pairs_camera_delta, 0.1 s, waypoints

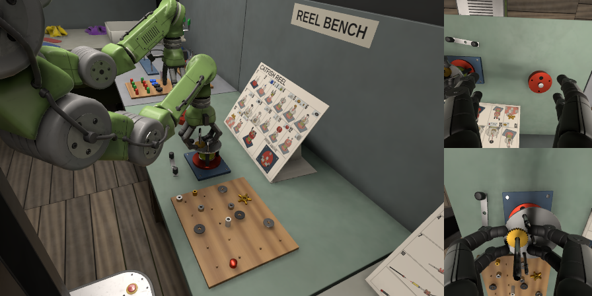R -73 -9 877, -5 82 57, 91 -20 37, 29, tips 18 -22 131, 18 22 131, -18 22 131, -18 -22 131. L -174 -220 974, -5 82 57, -43 -53 72, 126, tips 18 74 147, 18 -74 147, -18 -74 147, -18 74 147. Base. Camera 588, 6 -82 -57

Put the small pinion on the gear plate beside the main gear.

R: position x=+0 y=-4 z=-3 rotation rx=+0.1 ry=-0.3 rz=-0.2 grip=-2 thumb thumb_x=+0 thumb_y=+2 thumb_z=+0 index index_x=+0 index_y=-2 index_z=+0 middle middle_x=+0 middle_y=-2 middle_z=+0 ring ring_x=+0 ring_y=+2 ring_z=+0 | L: position x=+0 y=+0 z=+0 rotation rx=+0.1 ry=+0.5 rz=+0.3 | base forward=+0 left=+0 turn_left=+0.0
